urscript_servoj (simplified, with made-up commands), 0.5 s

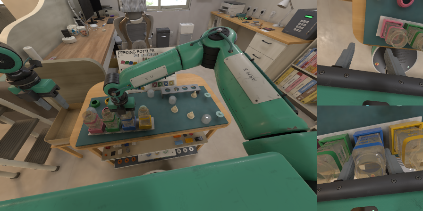R joints 103 3 -107 100 -80 72 -84, 467 105 816, 1 0 -100, -5 -100 0, 56. L joints 103 71 -90 118 100 -99 44, 477 368 937, 0 0 -100, -6 -100 0, 62. Torso joints 491. Base. Camera 131 -10 1278, 64 -10 -76, -15 -99 0
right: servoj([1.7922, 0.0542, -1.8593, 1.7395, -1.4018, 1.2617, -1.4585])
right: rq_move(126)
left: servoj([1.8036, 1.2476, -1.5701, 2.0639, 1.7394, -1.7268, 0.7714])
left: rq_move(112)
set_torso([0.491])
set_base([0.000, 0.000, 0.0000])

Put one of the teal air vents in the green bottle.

right: servoj([1.7926, 0.0540, -1.8588, 1.7400, -1.4006, 1.2629, -1.4580])
right: rq_move(87)
set_base([0.000, 0.000, -0.0002])
